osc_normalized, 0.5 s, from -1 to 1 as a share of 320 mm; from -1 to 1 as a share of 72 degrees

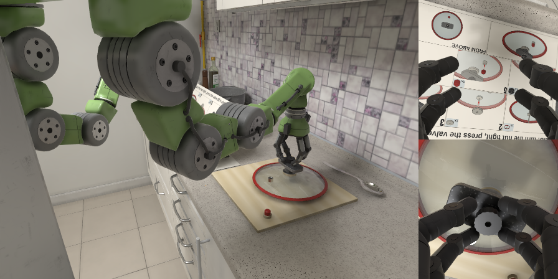R 617 -266 1002, 1 0 -100, -21 -98 0, 20, tips 19 -18 147, 18 18 147, -18 18 146, -18 -18 147. L 553 243 1133, 44 -18 -88, 36 93 0, 60, tips 18 38 146, 18 -38 146, -18 -38 146, -18 38 146. Base. Camera -212 -498 1429, 76 52 -39, 55 -84 -3

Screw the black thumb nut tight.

[0.002, 0.001, 0.001, 0.000, 0.002, 0.256, 0.68, 0.000, 0.000, 0.000, 0.000, 0.000, 0.000, 0.000, 0.000, 0.000, 0.000, 0.000, 0.000, 0.000, 0.000, 0.000, 0.000, 0.000, 0.000, 0.05, 0.000, 0.000, 0.000, 0.000, 0.000, 0.000, 0.000, 0.000, 0.000, 0.000, 0.000, 0.000, 0.000, 0.000, 0.000]
